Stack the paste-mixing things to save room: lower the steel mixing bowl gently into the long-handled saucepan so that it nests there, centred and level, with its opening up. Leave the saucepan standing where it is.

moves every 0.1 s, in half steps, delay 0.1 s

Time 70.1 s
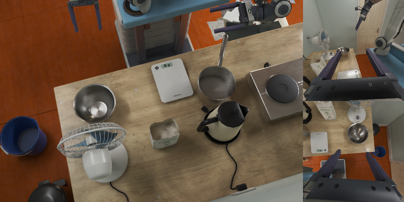C570 R434739414502590457401497488080e490676487 L554735420402515489488491599080e584681476

hold
R499508497499496502500
R496522492501490504497
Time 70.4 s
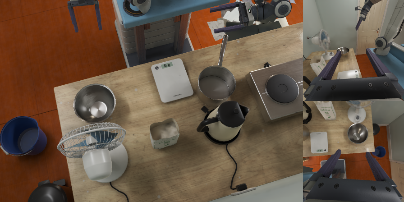C570 R434740414502590457401496487080e490676487 L554735420402515489488491599080e584681476

R492540485500482508500
R488554477500472513496
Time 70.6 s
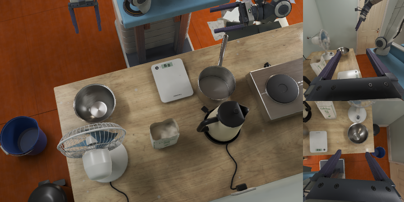C570 R434743413503590457402495483077e489676486 L554735420402515489488491599080e584681476

R487562475499466516500
R486566472500460519496
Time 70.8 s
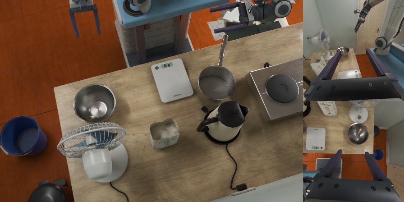C570 R433748410503590457404490473073e486675484 L554735420402515489488491599080e584681476

R485566474500458519500
R487566475500458519495
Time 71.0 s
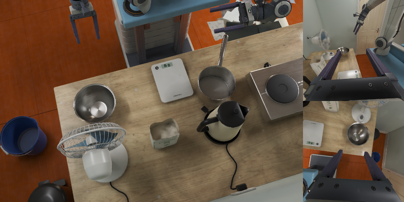C570 R431754408503590457409485461069e482675481 L554735420402515489488491599080e584681476

R488564477500458519500
R490564478500458521496
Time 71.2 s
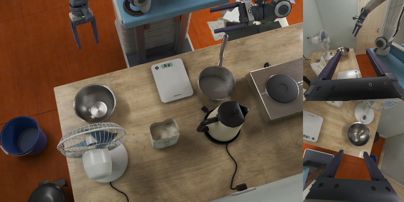C570 R430760406503591458416480450064e479674478 L554735420402515489488491599080e584681476

R490562478498458520500
R492562479498458520497
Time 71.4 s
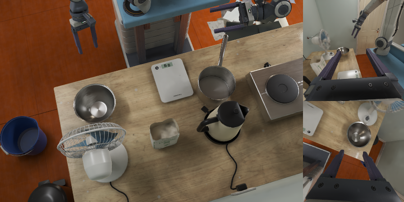C570 R429765404503591458424475440060e476674475 L554735420402515489488491599080e584681476

R491560481500458521500
R493560481500458521500
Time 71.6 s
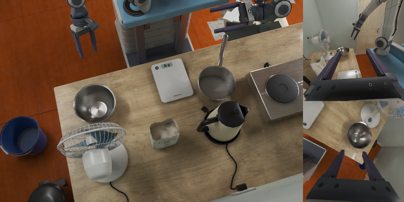C570 R429770402503591458434470431057e472675472 L554735420402515489488491599080e584681476

R493560481500458519500
R493562483500458519500
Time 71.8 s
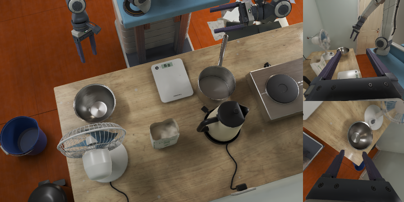C570 R428776400503591459445467423057e469675469 L554735420402515489488491599080e584681476

R493564483500458519500
R493564481500458521500
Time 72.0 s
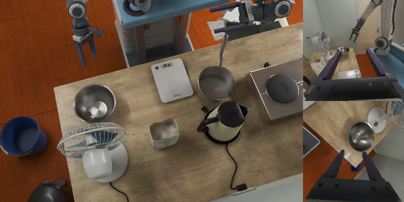C570 R427781399503591459457464417057e465676465 L554735420402515489488491599080e584681476

R495566482500458521500
R495568482500458521500
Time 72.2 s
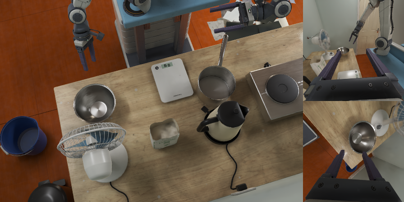C570 R427787397503591459471462412057e462677461 L554735420402515489488491599080e584681476

R497572482498458518500
R497574482498460518500
